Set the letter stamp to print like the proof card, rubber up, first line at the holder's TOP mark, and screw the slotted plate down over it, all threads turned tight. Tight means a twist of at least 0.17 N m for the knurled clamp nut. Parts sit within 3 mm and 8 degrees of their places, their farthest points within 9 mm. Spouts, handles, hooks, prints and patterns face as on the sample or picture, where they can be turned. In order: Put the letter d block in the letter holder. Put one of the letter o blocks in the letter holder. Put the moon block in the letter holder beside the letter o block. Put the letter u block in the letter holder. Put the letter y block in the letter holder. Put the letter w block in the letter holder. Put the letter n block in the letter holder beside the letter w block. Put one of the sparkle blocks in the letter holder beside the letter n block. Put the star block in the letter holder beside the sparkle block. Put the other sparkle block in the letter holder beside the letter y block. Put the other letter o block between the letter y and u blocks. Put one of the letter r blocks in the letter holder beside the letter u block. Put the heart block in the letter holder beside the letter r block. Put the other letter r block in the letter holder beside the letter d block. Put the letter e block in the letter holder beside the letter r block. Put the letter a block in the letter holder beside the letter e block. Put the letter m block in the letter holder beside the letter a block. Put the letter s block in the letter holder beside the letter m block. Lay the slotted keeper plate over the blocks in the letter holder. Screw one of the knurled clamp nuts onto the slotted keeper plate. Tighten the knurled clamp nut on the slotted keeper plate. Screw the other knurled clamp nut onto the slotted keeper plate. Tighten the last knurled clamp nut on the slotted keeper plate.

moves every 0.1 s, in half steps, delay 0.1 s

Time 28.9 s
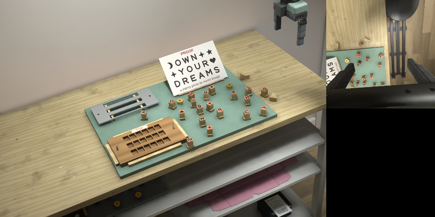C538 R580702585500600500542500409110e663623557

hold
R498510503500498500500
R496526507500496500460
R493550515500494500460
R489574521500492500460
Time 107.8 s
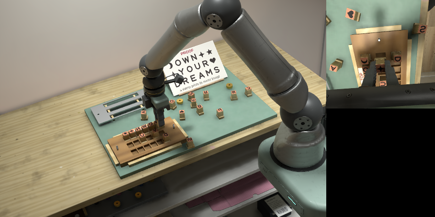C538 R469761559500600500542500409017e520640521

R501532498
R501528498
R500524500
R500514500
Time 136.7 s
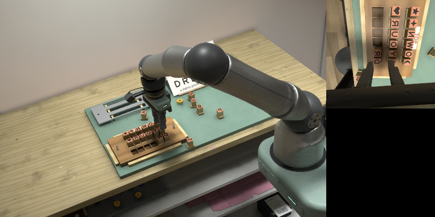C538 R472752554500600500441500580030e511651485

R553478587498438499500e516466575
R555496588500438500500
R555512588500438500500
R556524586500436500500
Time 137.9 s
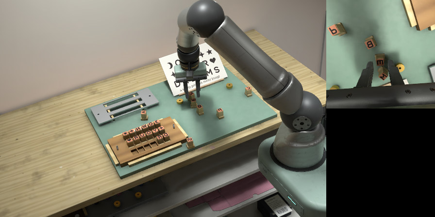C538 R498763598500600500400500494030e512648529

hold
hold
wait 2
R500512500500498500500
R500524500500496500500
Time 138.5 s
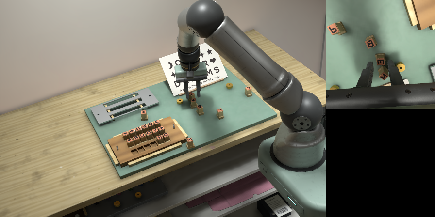C538 R498764598500600500400500493030e512649529

R500532500500496500500e485518509
R502530501
R500522500
R500512500500500500470
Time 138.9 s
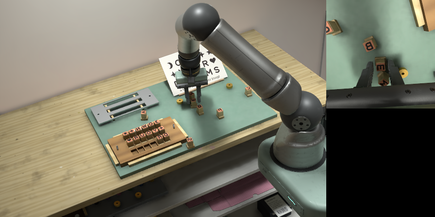C538 R498771598500600500400500491030e509652531

hold
hold
hold
R500496500
R500480500
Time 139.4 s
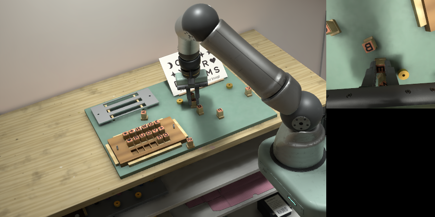C538 R498771598500600500400500491017e509652531

R496462495500498500500
R481448474500482500500
R467442452500464500500
R454454432500442500500
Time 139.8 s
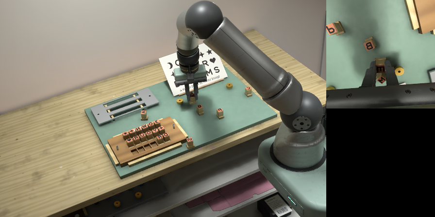C538 R494760593500600500403500477017e514646524

R446472422498424499500
R442488417498418499500
R440496416500418500500
R440500416500418500500
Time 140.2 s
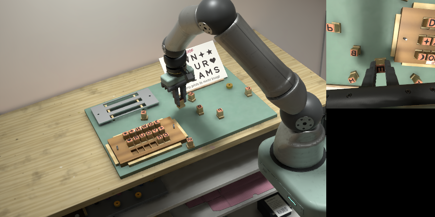C538 R484756577500600500427500431017e520640516

R442502417500418500500
R442506417500418500500e499498476
R444508418500418500500e495502478
R449508428500418500500e494502487
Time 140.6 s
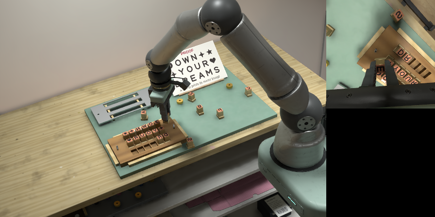C538 R471757558500600500482500402017e521639511

R457506441499422502500
R471506457499436502500
R480504472500454500500
R490502486500476500500
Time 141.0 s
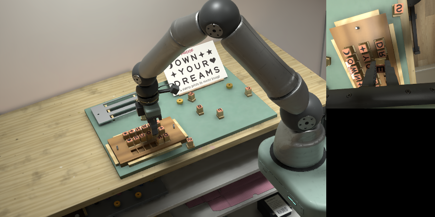C538 R463759546500600500535500406017e520640511

hold
hold
hold
R500516500
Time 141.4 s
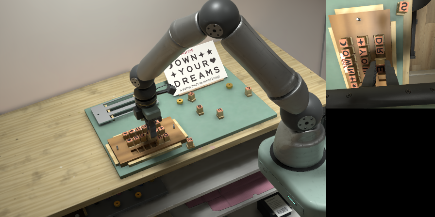C538 R462759545500600500542500409017e520640511

R500530500
R500536500
R502532501
R500528500
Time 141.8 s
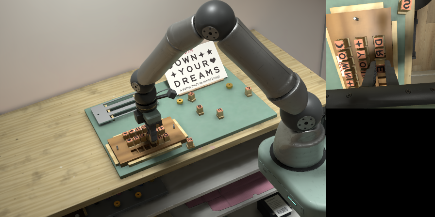C538 R462765545500600500541500409017e516643512

R500522500
R500514500
R500506500500500500510
R500502500500500500509
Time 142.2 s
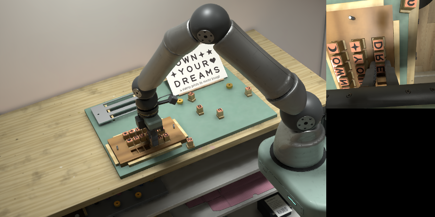C538 R462769545500600500541500409017e514644512

hold
hold
R500496500
R500480500
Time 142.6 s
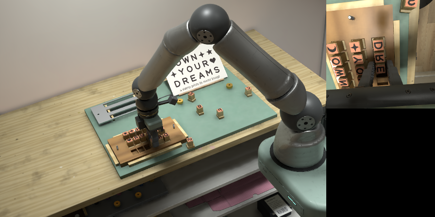C538 R462769545500600500541500409026e514644512

R499458502500498500500
R499432509500484500500
R494416520500468500504
R488424547500450500500
